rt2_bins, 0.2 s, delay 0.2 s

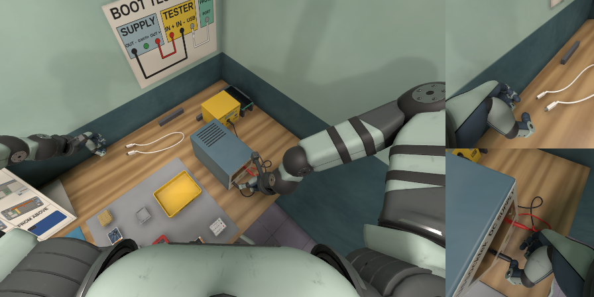R 325 -61 857, -5 76 -64, 43 -56 -70, 14, tips 14 22 91, 14 60 91, 5 37 63, -8 34 56. L 449 444 882, 3 -45 -89, -89 -41 18, 15, tips 14 -20 91, 14 -58 91, 5 -37 62, -9 -34 55. Base. Head 1 60. Camera 120 4 1468, 50 1 -87, 2 -100 0

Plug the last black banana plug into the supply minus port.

0 128 128 128 128 128 128 214 128 128 128 128 127 129 128 128 128 128 128 128 128 128 128 128 128 128 206 128 128 128 128 128 128 128 128 128 128 128 128 128 128 128 128 128
